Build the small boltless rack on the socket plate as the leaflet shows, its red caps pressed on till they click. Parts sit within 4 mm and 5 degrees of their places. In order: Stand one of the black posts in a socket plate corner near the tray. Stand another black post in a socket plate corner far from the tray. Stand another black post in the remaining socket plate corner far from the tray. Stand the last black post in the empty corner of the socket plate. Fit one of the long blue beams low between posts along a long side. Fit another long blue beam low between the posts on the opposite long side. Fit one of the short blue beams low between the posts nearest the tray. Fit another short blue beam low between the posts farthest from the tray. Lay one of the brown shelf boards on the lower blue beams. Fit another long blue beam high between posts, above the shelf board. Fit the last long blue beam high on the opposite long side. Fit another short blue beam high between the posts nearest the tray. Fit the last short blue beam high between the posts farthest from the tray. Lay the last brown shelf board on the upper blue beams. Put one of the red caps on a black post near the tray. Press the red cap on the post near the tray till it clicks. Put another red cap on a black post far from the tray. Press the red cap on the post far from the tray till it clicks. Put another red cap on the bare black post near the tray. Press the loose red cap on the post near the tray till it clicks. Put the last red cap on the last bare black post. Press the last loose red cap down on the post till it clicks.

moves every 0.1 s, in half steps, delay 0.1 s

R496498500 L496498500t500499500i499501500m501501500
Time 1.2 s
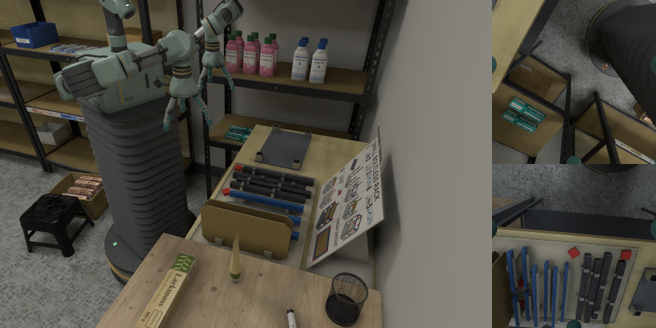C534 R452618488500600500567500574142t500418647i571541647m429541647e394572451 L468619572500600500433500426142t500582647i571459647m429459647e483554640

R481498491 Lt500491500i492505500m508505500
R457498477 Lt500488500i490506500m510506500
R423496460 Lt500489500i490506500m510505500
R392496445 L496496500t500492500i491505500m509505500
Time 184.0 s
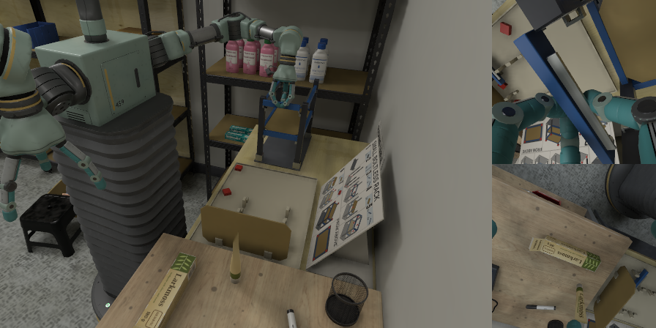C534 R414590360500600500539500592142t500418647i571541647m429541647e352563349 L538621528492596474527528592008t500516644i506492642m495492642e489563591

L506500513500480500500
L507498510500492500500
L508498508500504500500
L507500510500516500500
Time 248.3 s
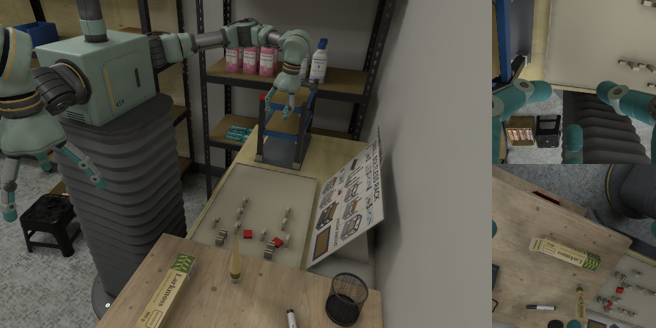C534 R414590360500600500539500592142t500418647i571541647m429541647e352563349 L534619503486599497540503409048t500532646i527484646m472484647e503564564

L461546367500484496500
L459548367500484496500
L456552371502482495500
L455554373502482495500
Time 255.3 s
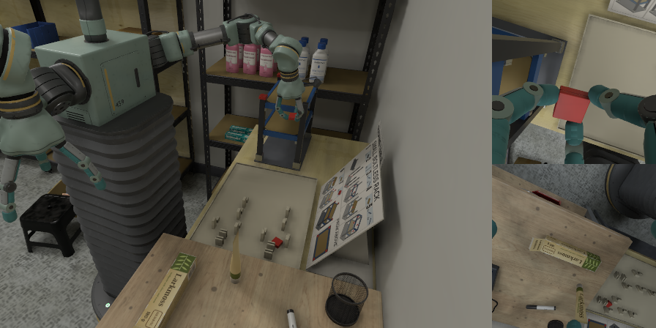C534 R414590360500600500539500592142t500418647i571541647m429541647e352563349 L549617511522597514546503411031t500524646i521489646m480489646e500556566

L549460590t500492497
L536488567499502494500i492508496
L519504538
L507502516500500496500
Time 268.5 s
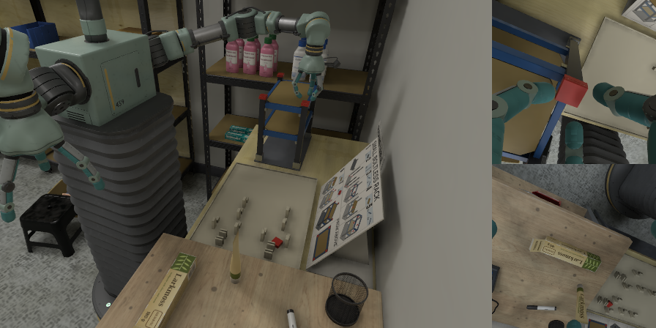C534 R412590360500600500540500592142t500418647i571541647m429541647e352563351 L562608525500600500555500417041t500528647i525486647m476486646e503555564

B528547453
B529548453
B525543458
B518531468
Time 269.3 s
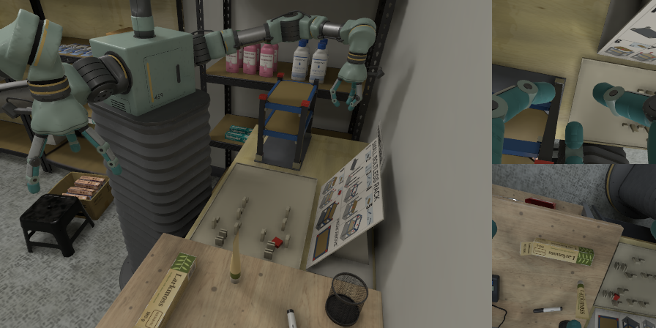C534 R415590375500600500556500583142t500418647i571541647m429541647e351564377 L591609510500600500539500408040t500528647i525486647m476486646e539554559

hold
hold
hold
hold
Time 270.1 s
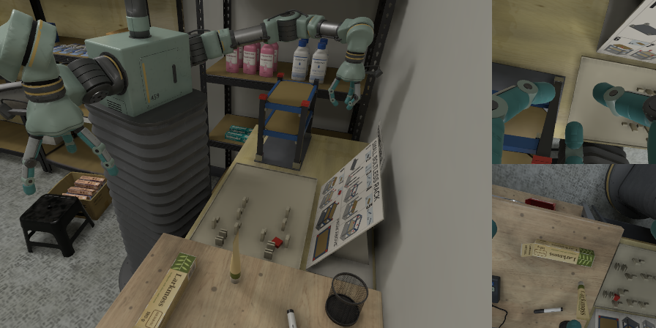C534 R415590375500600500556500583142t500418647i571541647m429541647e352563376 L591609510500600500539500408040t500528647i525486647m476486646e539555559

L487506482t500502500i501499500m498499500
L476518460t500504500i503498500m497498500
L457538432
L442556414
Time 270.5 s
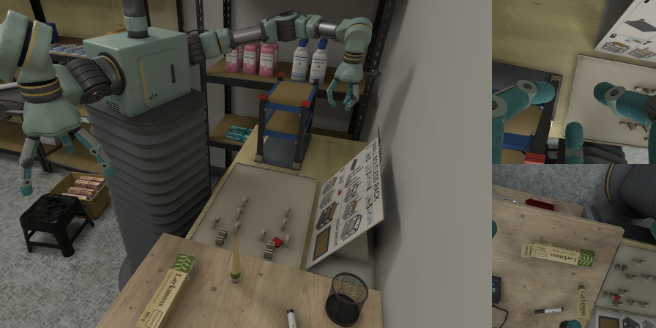C534 R415590375500600500556500583142t500418647i571541647m429541647e352563376 L588610506500600500539500408045t500531647i526485647m474485646e540556557

L432572401498498501500
L430576397
L430578397
L431578399498496501500
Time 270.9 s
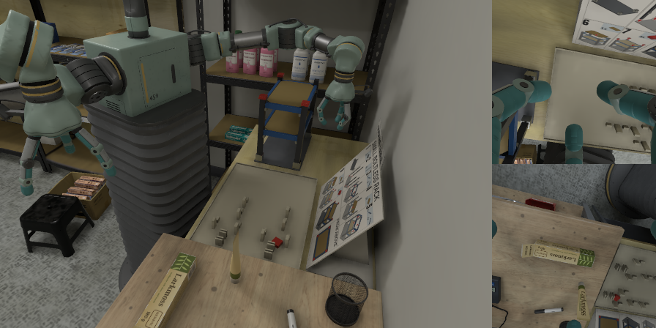C534 R414590375500600500556500583142t500418647i571541647m429541647e352563376 L577623488499600499540500408048t500532647i528484647m473484646e542564548

L431578399
L429578400499494503500
L429574398498494501500
L427574399498492501500
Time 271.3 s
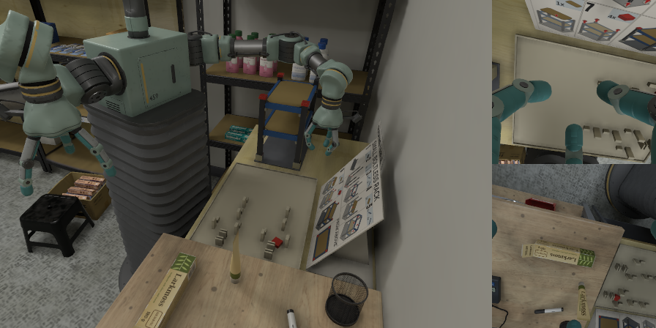C534 R415590375500600500556500583142t500418647i571541647m429541647e352563376 L567636471499600499542500409048t500532647i528484647m473484646e542570538

L426572397498490501500
L424572398498488501500
L424570398500486500500
L422568399499484498500
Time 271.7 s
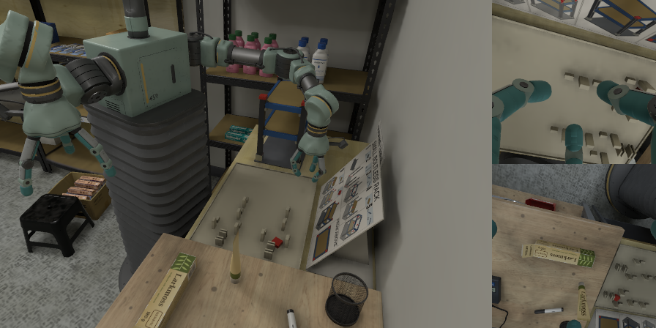C534 R414590375500600500556500583142t500418647i571541647m429541647e352563376 L552651450498600499548500412048t500532647i528484647m473484646e537582517

L422566399499482498500
L419564400499480498500
L420562402499478498500
L423560410499476498500
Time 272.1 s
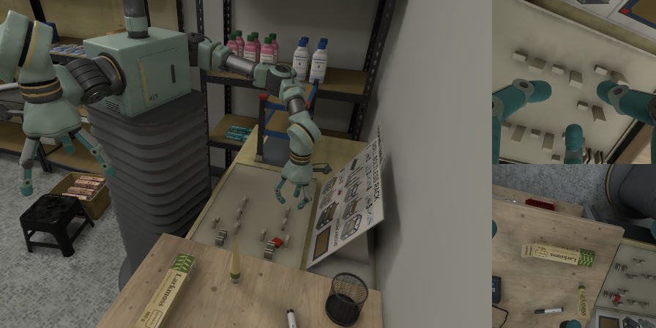C534 R415590375500600500556500583142t500418647i571541647m429541647e352563376 L538664431499600499558500418048t500532647i528484647m473484646e526591498

L439556431500482500500
L456550456500490500500
L479532481
hold
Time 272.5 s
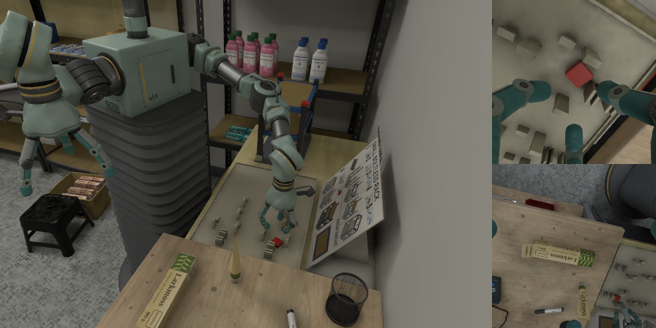C534 R414590374500600500556500583142t500418647i571541647m429541647e352563376 L528674418499600500566501425048t500532647i528484647m473484646e515598486

hold
hold
L498496505
hold
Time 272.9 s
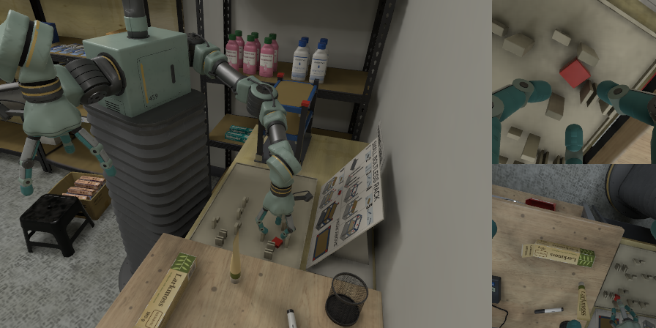C534 R415590375500600500556500583142t500418647i571541647m429541647e352563376 L527675418499600499566500425048t500532647i528484647m473484646e515598486

hold
hold
hold
hold
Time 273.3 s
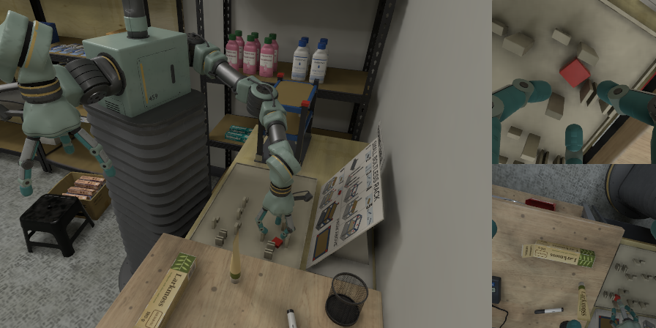C534 R414590375500600500556500583142t500418647i571541647m429541647e352563376 L527675418499600499566500425048t500532647i528484647m473484646e515598486

L499494507
hold
hold
L500496504
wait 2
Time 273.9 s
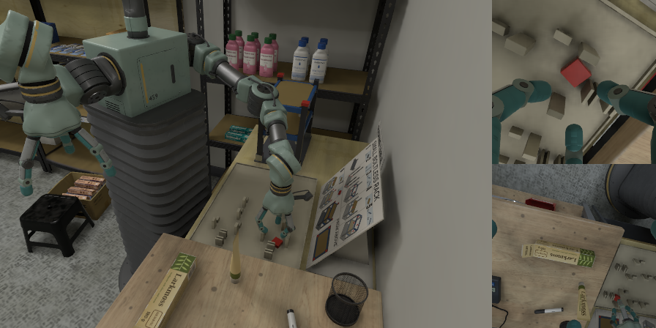C534 R414590375500600500556500583142t500418647i571541647m429541647e352563376 L527675418499600499566500425048t500532647i528484647m473484646e515598487

L500516504499498498500
L502538504
L500554504497498499500
L500552504
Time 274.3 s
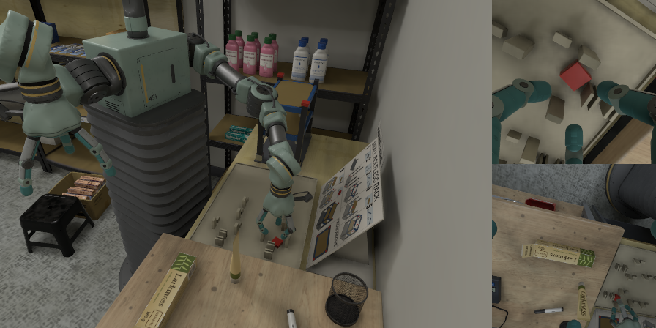C534 R414590375500600500556500583142t500418647i571541647m429541647e352563376 L528679418500600499566500425048t500532647i528484647m473484646e513601486

L500548504
L500542504
L497528503
hold
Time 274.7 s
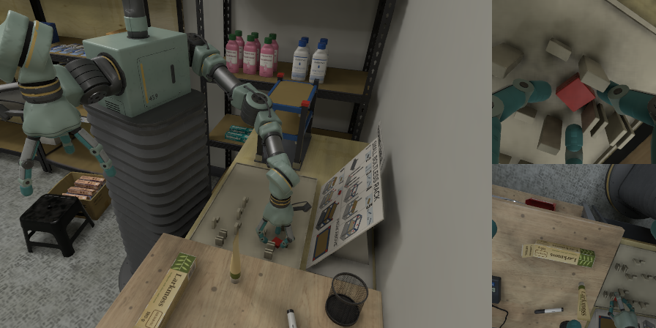C534 R415590375500600500556500583142t500418647i571541647m429541647e352563376 L528688418499600498567499425048t500532647i528484647m473484646e509606484

hold
Lt500495500i496502500m503502500
Lt500488500i490506500m510506500
Lt500488500i490506500m510506500
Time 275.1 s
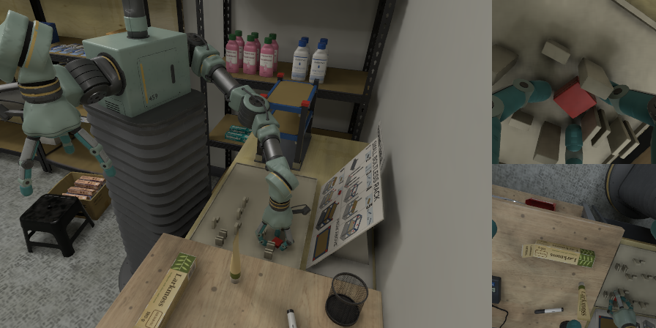C534 R414590375500600500556500583142t500418647i571541647m429541647e352563376 L528689418500600498566499425044t500530647i526485647m474485646e508606483

Lt500495500i495503500m505503500
Lt500497498i495503498m505503498
Lt500494496i491505495m509505495
Lt500492496i490505495m510506495
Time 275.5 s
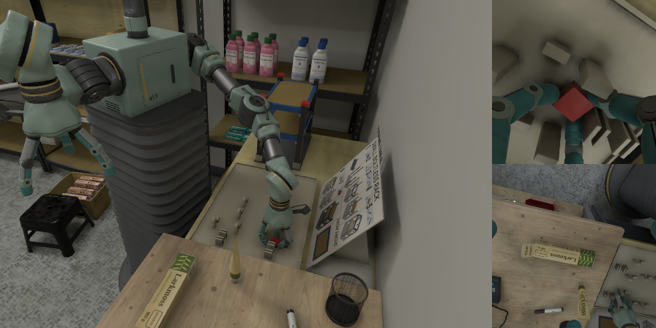C534 R414590375500600500556500583142t500418647i571541647m429541647e352563376 L528689418500600498567499425031t500523647i521488647m479488647e508606484

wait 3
Li490504496
Lm510506496
Lm510506495
hold
hold
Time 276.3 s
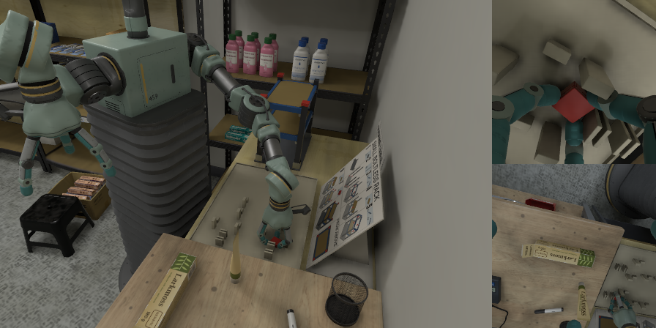C534 R414590375500600500556500583142t500418647i571541647m429541647e352563376 L528689418500600498566499425029t500522646i520489646m480489646e508606484

L496468506
L499438507
L512406517
L528398529
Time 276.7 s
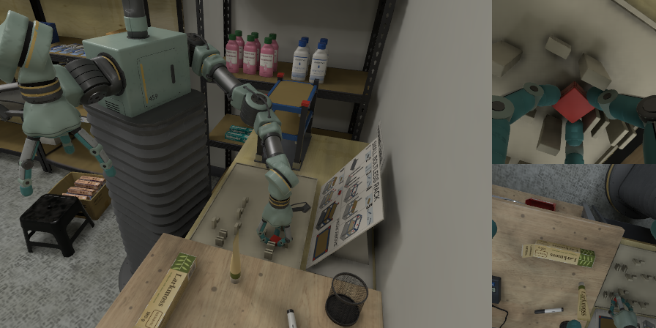C534 R414590375500600500556500583142t500418647i571541647m429541647e352563376 L528683418500600498566499425029t500522646i520489646m480489646e514601487

L555400554501502502500e564446550
L576410578504504505500
L589422598505508507500
L591428606506510508500
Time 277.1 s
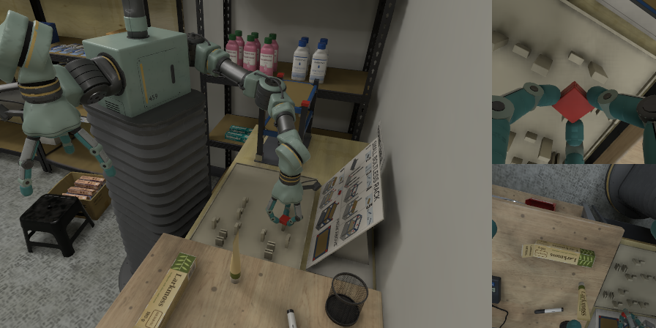C534 R414590375500600500556500583142t500418647i571541647m429541647e352563376 L538666428499600499565500424029t500522646i520489646m480489646e527591499

L588434614506510508500i489505496m511504496
L583436619509508509500
L578438623509508509500
L575440624508508508500
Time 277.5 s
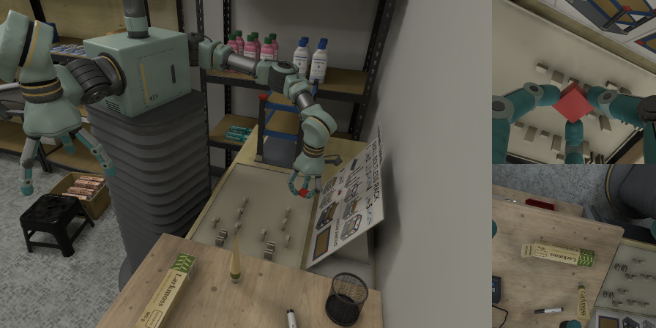C534 R415590375500600500556500583142t500418647i571541647m429541647e352563376 L554655448494600503561506421029t500522646i520489646m480488646e536582514

L569442627507506506500
L565444631509504505500
L561444633509500505500
L557444634511498504500
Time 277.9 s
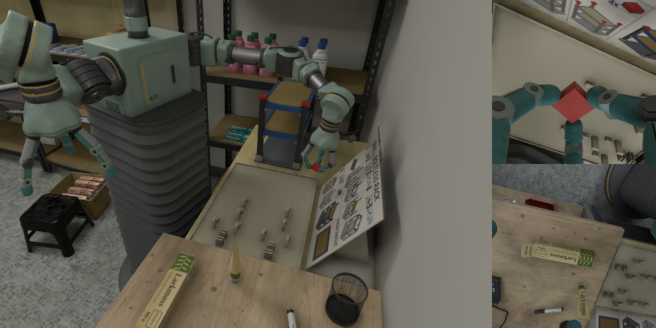C534 R415590375500600500556500583142t500418647i571541647m429541647e352563376 L566645470490599508557512419029t500522646i520489646m480488646e541574530

L552444637510496502500
L548444638509494500500t500494498i488504495m510506495
L543446643509492500500
L539446642509490500500
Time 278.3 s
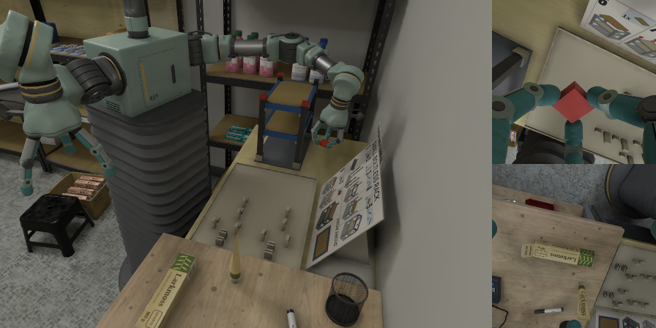C534 R415590375500600500556500583142t500418647i571541647m429541647e352563376 L576635495489599513560517422029t500522646i520489646m480488646e542567547

L535448644511488500500
L531448644510484498500
L527448645511482495500
L523450645509480496500
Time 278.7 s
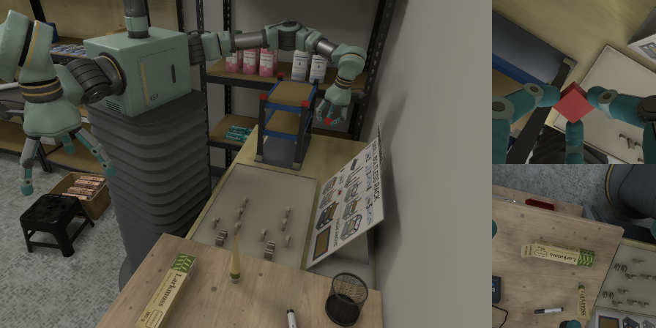C534 R415590375500600500556500583142t500418647i571541647m429541647e352563376 L582627517488598517565521427029t500522646i520488646m479489646e541562559

L519450647511480495500
L515452648509478496500i489505495m511504496
L511454648511478495500
L507456650509476496500
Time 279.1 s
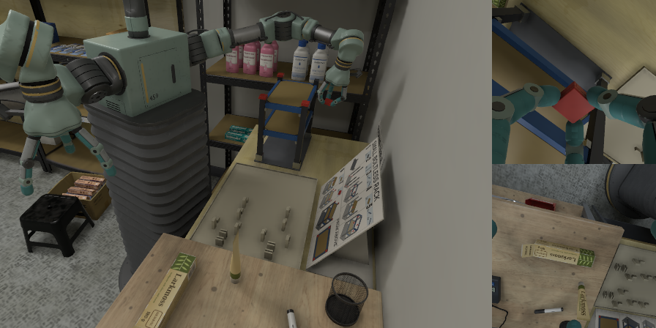C534 R415590375500600500556500583142t500418647i571541647m429541647e352563376 L586617547488597522575523438029t500522646i520489646m479489646e535556578

L501460650509476496500
L497462650509476496500
L491470648509480496500
L489478643507486497500
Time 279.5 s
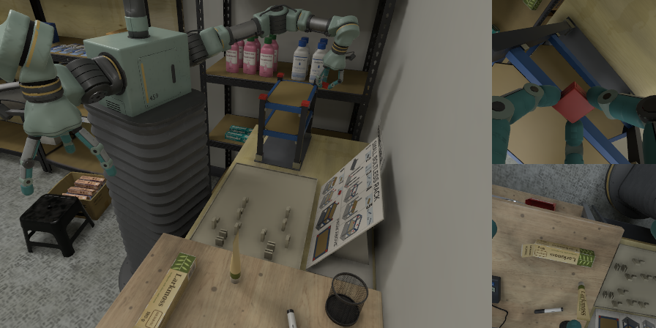C534 R415590375500600500556500583142t500418647i571541647m429541647e352563376 L587611570487596524583524450029t500522646i520489646m479488646e531554587

L488498617504492498500
L489512584502496499500
L493516543
hold
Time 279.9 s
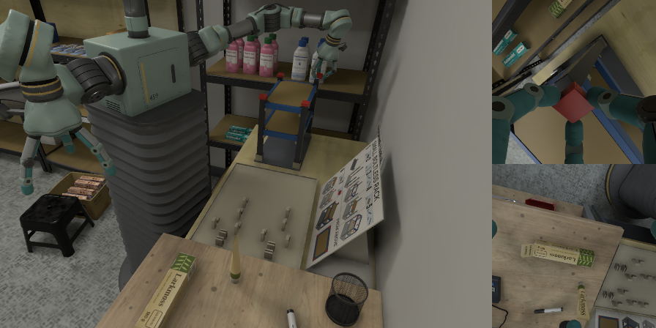C534 R415590375500600500556500583142t500418647i571541647m429541647e352563376 L585611593487596526587524456029t500522646i520489646m479488646e525556598

L496500502
hold
L496496500
hold
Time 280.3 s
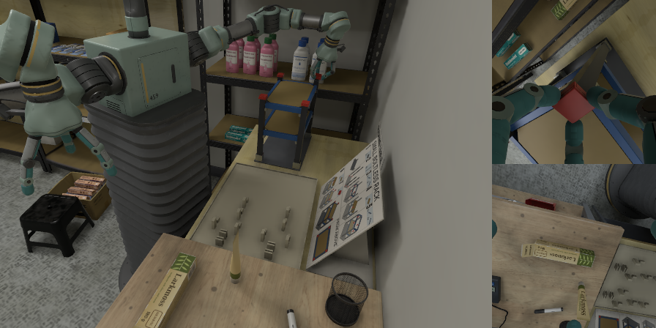C534 R415590375500600500556500583142t500418647i571541647m429541647e352563376 L585612594487596526587524456029t500522646i520489646m479488646e525556599

hold
L497496499
L497498497
hold
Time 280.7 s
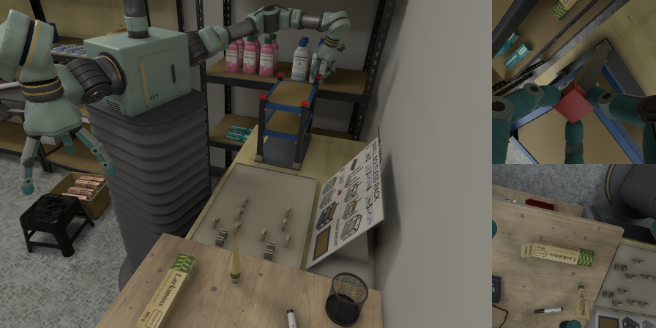C534 R415590375500600500556500583142t500418647i571541647m429541647e352563376 L585611594487596526587524456029t500522646i520489646m479488646e525556599

hold
hold
L497500499497506508500e511506484
L498504496493512514500
L498508496
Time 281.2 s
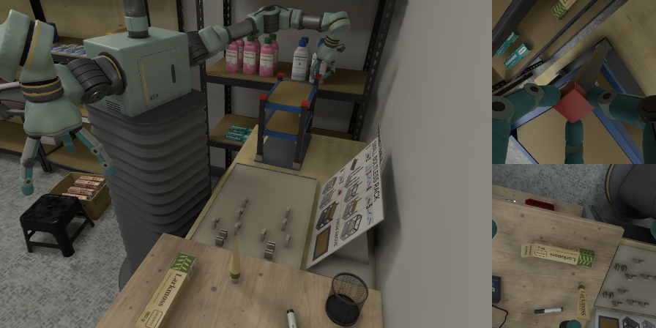C534 R415590375500600500556500583142t500418647i571541647m429541647e352563376 L585612594485596526585525455029t500522646i520489646m479488646e526557597

L497508499497506508500
L494504507
L492500512500500500500
L490498513497500497500
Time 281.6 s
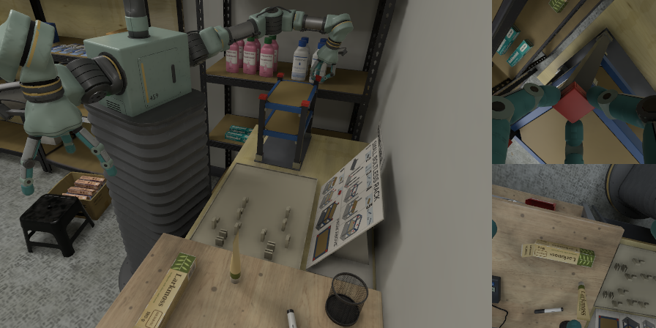C534 R415590375500600500556500583142t500418647i571541647m429541647e352563376 L585613593481595524582529451029t500522646i520489646m479488646e527557596

L490498513491500495500
L491500510483500490500i489504495m512505495
L492502512472500486500
L490504513467500484500
